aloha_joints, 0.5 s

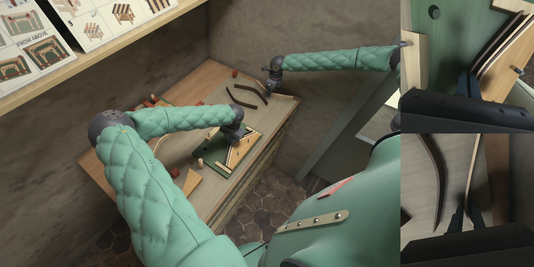R joints 39 73 -63 87 76 -67 5, 668 -688 32, 0 -1 -100, 14 -99 1, 20. L joints 82 0 -118 95 78 -63 19, 574 -243 51, 0 0 -100, -99 -16 0, 4. Torso joints 900. Base. Camera 199 224 914, 48 -36 -80, -66 -75 -5
[1.428, -0.007, -2.055, 1.650, 1.360, -1.103, 0.332, 0.04, 0.683, 1.268, -1.101, 1.512, 1.328, -1.165, 0.089, 0.18, 0.900, 0.000, 0.000, 0.000]

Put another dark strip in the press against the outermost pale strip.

[1.427, -0.005, -2.054, 1.645, 1.363, -1.104, 0.324, 0.00, 0.684, 1.268, -1.101, 1.513, 1.328, -1.166, 0.090, 0.18, 0.900, 0.000, 0.000, 0.000]
